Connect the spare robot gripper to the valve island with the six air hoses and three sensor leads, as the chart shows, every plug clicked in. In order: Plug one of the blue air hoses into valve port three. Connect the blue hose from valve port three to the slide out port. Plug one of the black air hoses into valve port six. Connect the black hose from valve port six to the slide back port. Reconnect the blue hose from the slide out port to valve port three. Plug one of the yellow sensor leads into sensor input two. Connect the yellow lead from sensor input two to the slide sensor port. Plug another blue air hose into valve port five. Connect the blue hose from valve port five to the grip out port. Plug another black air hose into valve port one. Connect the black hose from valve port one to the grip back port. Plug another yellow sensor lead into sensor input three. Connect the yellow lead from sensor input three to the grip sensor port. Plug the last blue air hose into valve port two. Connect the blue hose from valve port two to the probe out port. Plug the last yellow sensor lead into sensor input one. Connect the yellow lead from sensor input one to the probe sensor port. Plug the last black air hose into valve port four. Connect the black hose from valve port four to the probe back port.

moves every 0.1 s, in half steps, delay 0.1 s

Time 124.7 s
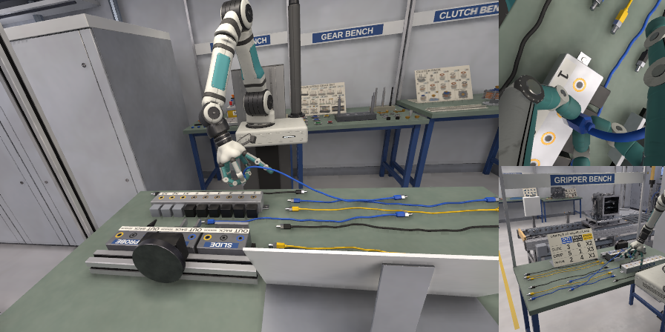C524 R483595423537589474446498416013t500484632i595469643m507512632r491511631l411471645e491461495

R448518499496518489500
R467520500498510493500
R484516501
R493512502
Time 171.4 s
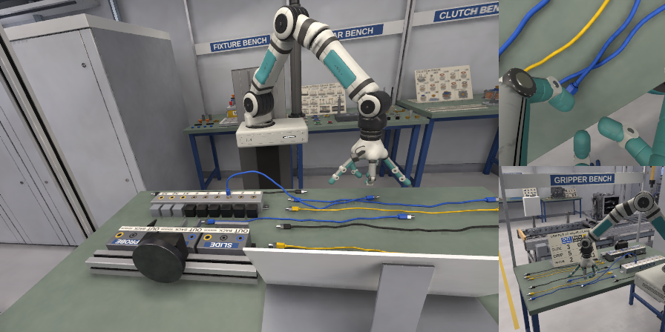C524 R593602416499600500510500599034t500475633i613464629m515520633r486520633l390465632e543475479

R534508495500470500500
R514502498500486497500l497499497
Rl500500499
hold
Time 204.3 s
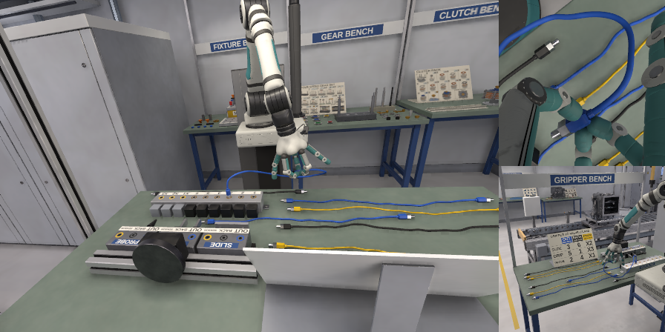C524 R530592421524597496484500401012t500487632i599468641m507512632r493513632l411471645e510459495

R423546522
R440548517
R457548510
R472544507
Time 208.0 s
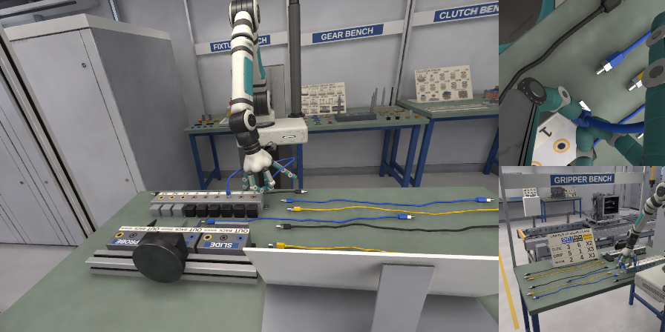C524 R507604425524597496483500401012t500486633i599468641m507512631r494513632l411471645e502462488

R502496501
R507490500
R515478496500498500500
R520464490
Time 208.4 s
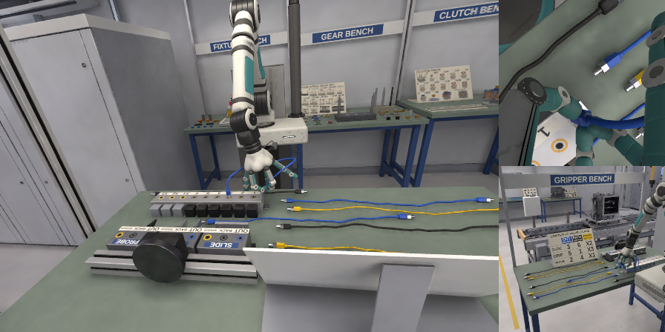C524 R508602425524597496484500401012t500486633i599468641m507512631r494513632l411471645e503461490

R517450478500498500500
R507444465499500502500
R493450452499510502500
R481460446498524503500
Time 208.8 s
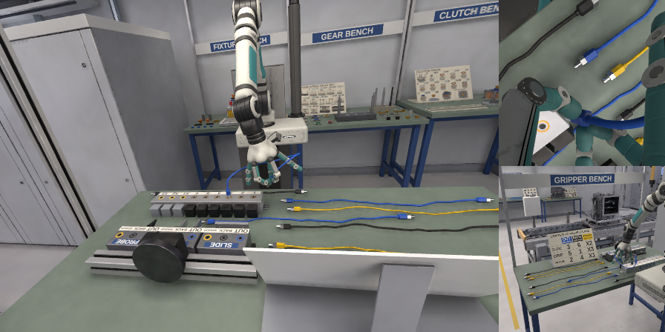C524 R510592417523597495481500402012t500486633i599468641m507512631r494513632l411471645e505460493

R477476445496538505500
R475486446495548506500
R476492449492552507500
R477494450491556506500
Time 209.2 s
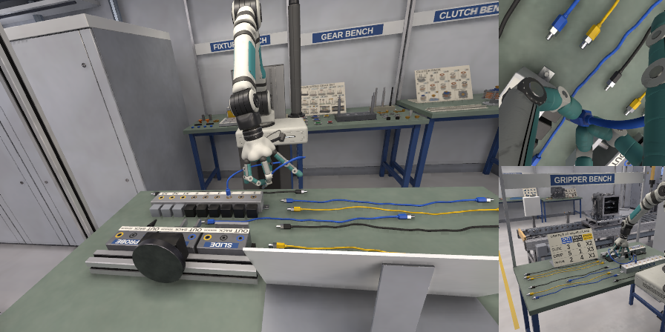C524 R505588405515598486451495413012t500486633i599468641m507512631r494513632l411471645e504461491

R479496452488556503500
R480496450486556502500
R480494450486556502500
R479494452486556499500
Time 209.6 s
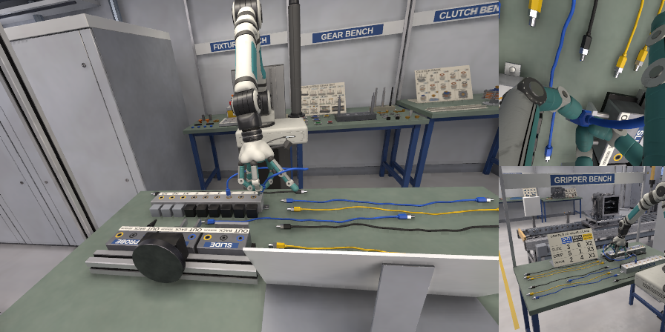C524 R500588393505596473420488442012t500486633i599468641m507512631r494513632l411471645e505462488

R479496452482554497500
R479496452481554496500
R479496452480554493500
R479496452479552492500
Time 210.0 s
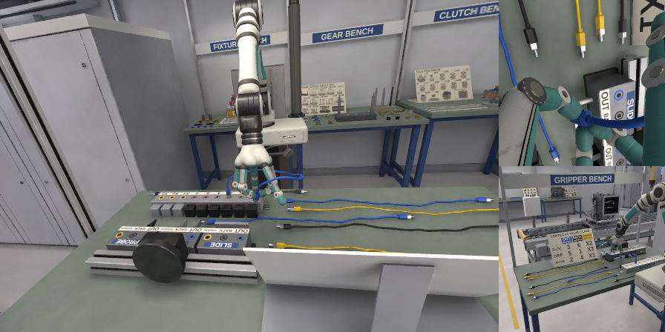C524 R496587382495592462403486480012t500486633i599468641m507512631r494513632l411471645e505464484

R479496454479548492500
R481496458479546492500
R480498457480542490500
R475500456478540489500
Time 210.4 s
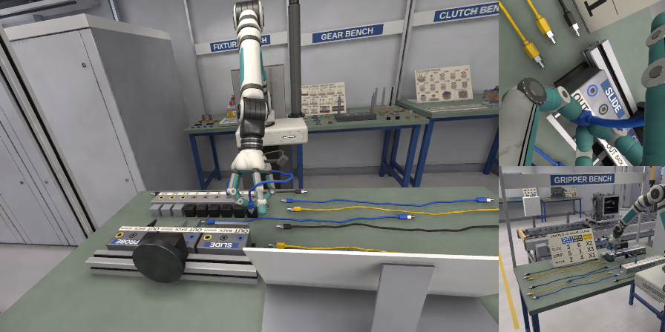C524 R491587370485586451402493519012t500486633i599468641m507512631r494513632l411471645e505466479

R469508459482534491500
R463514459488522493500
R463522467491512496500
R468526479496506499500
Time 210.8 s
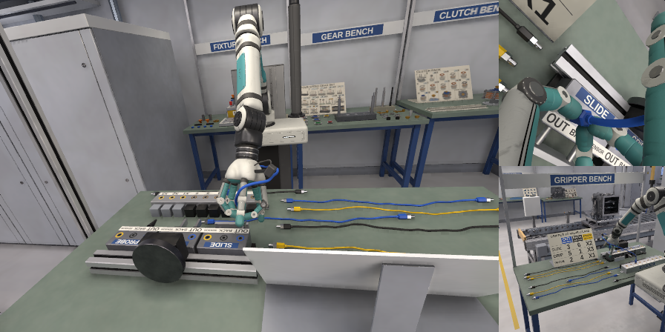C524 R484590362481582446405500533012t500486634i599468641m507512631r494513632l411471645e503471472

R480524490
R491516498
R497508500
hold
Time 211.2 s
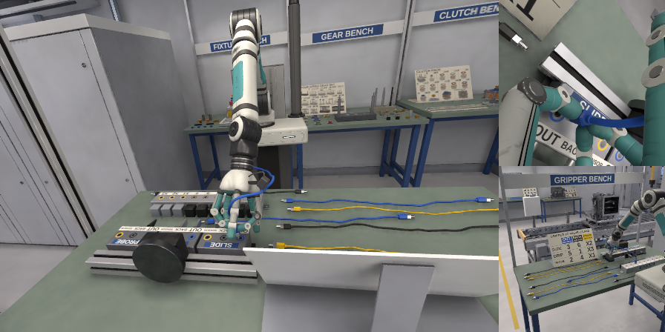C524 R482594361480582446406500534012t500486634i599468641m507512631r494513632l411471645e502473469

hold
hold
R501496506501494498500
R501496506502486497500
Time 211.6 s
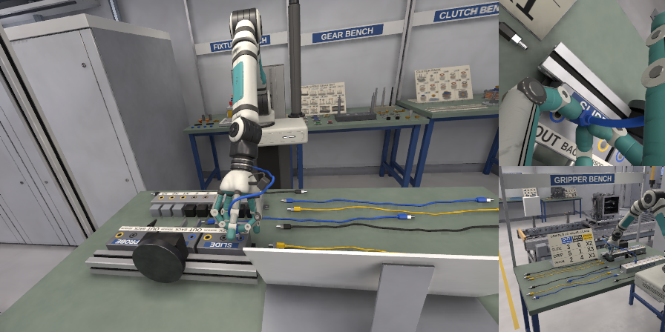C524 R482594361481582446405500532012t500486634i599468641m507512631r494513632l411471645e502473469

R501494506502484497500
R502494504502484497500
R501494506502484497500
R502494504502486497500
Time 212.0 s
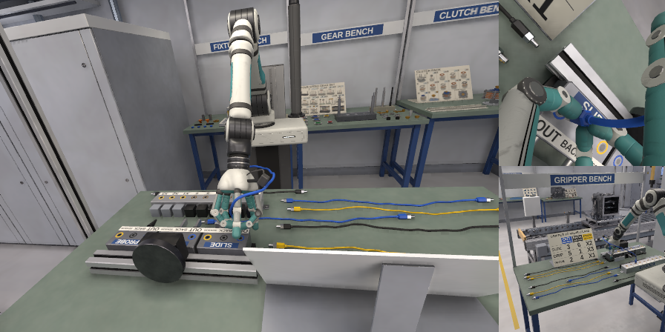C524 R483594362490584446402501521012t500486634i599468641m507512631r494513632l411471645e500473470

R502496504501492498500
hold
R499498502
hold
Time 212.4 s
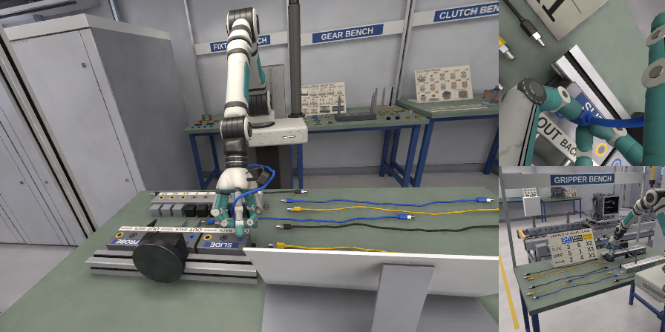C524 R483594362492584446401502517012t500486634i599468641m507512631r494513632l411471645e500472470

R499502502
R499516504
R499524504
R499518504501500498500
R499510504
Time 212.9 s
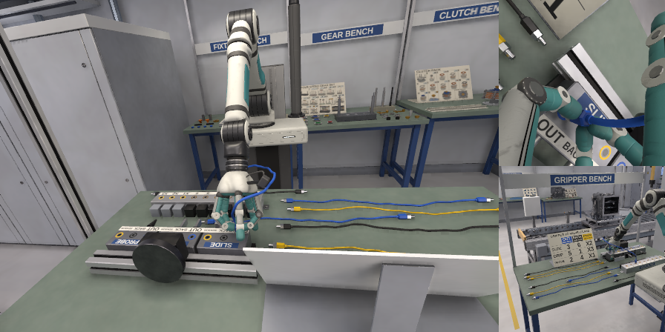C524 R483597362492584446401502517012t500486633i599468641m507512631r494513632l411471645e500474469

R500508507498500499500
R501506508
R500506510
R500508510500500500500
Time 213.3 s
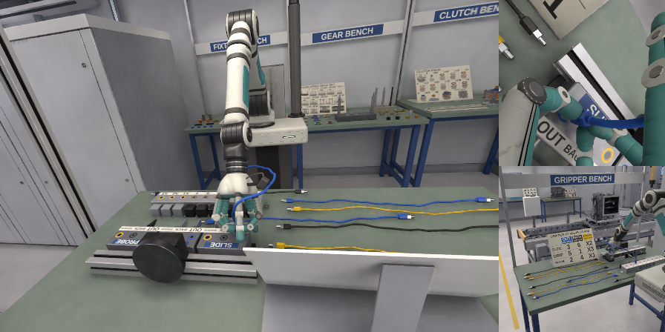C524 R483597362493583445402503517012t500486633i599468641m507512631r495513632l411471645e499474469

hold
R501508508
R502508511506498499500
R500508513512498497500
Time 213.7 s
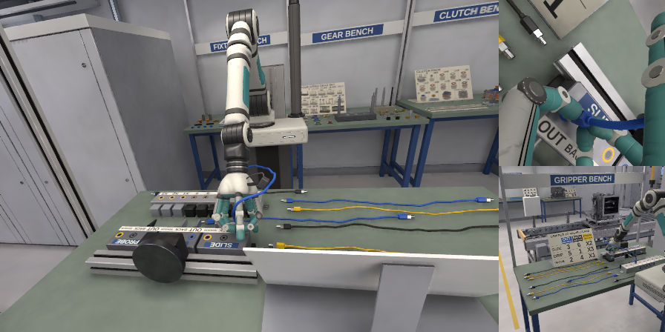C524 R483598362492583445401502517012t500486633i599468641m507512631r495513632l411471645e499474469

R500506510518500496500
R500508510524500495500
R501508508528500496500
R500504507529500495500
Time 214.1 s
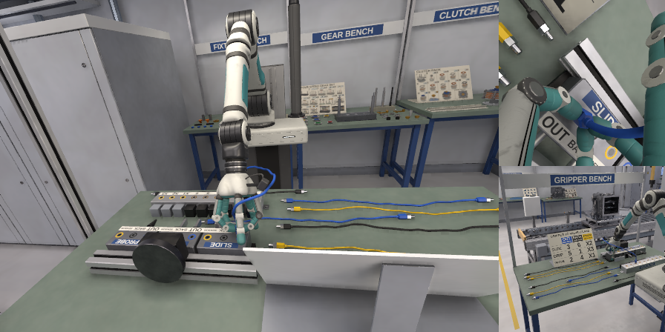C524 R483598364495590456401503516011t500486633i599468641m507512631r494512632l411471645e499475467

R499502504531500496500
R499502504528500496500
R499502504517500498500
hold
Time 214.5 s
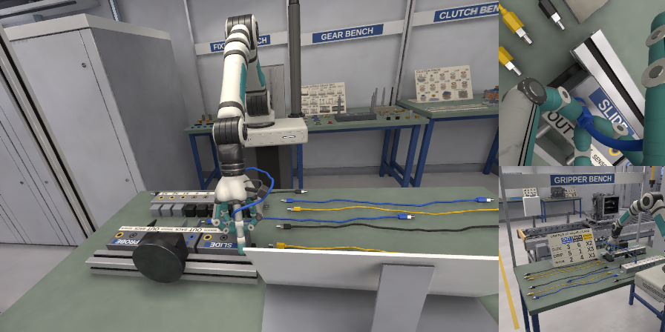C524 R483598364498597474401502517011t500486633i599468641m508512632r493510631l411471645e498479463

R500502507503500500500
hold
hold
R500504507500500500500t500514488m493489491r506491492
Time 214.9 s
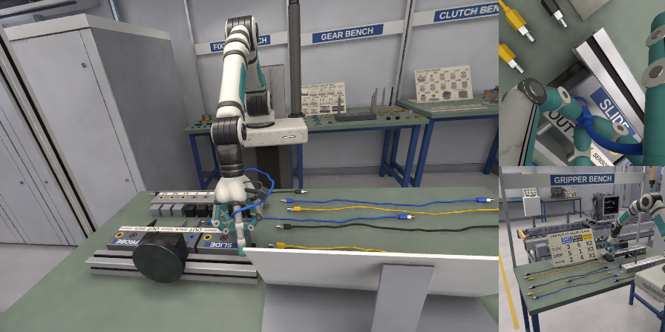C524 R483598364498597475401502517011t500486633i599468641m508512632r493510631l411471645e498479463

R501504506499500502500t500519482m490484486r509487487l499499499
R501506506t500520481m489484485
R500510507500500503500r509486486
R498516506502500501500l501500500
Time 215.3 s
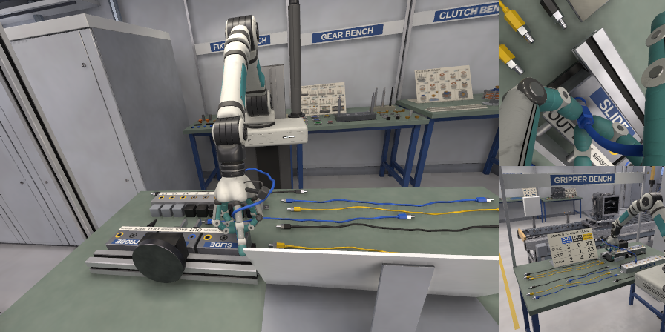C524 R484598364497596474401501517011t500487633i599468641m508512632r493510631l410471645e499479463

R500520507
R500520507
R500520507
R500520507
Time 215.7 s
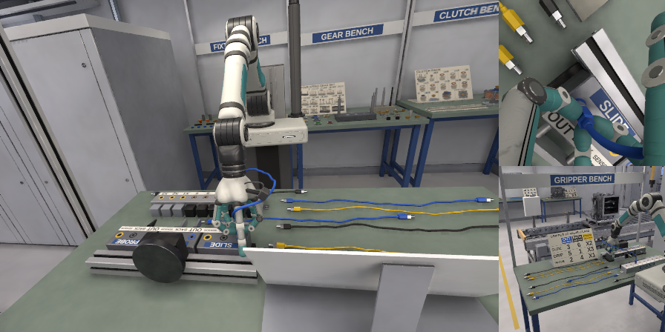C524 R484599364496596473401501517011t500487633i599468641m508512632r494510630l411471645e499479462

R498522509
hold
hold
R498524509
R498526509
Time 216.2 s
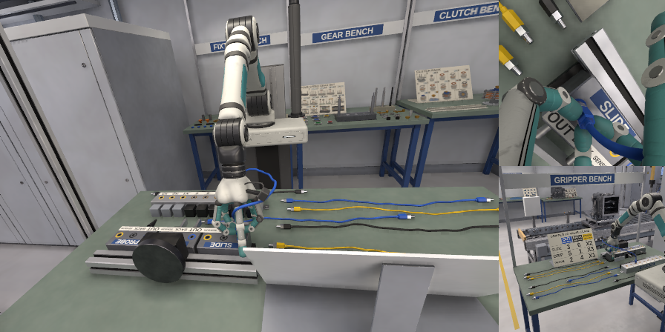C524 R484599364496596473401501517011t500487632i599468641m508512632r494511630l411471645e499479462

hold
Rt500520482r508486489
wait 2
R500528507
R500530507
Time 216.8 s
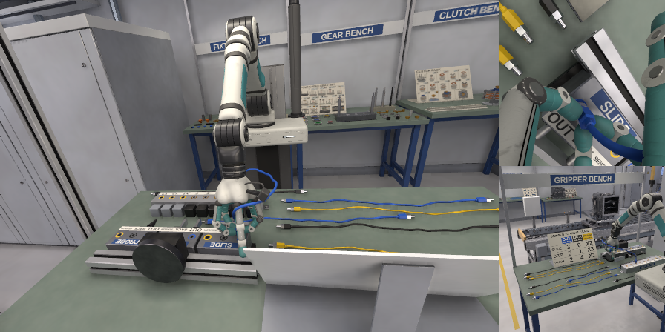C524 R484600364496596473401501517011t500487632i599468641m508512632r494511629l411471645e499480462

R498528506
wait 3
R496518505t500517485i502499499m490485486r506488491l497500499
R496514505t500510491i507498495m494491492r503493496l488497494
R496510505503498500500t500498498i512496490m501500498r496502502l485495492
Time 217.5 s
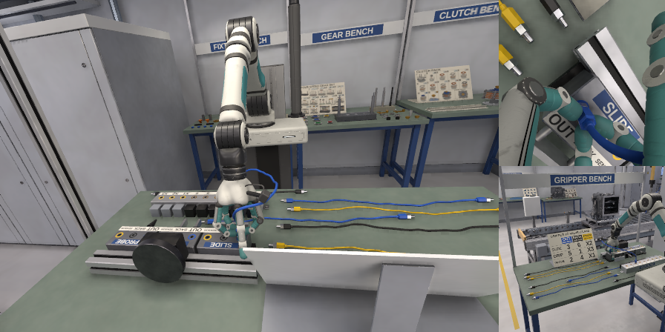C524 R484601364497596473401501517011t500486632i601467639m509512632r495510629l407470643e499480462

R498504506503496500500t500497500m501501500r496503503l483494489
R499494504504488501500t500494501i509497491m503505501r493507504l488496491
R498482503503476502500t500495502i507498494m503504502r497504503l493498494
R494478501506460502500t500494501i505499495m504505501r496505501l495499495
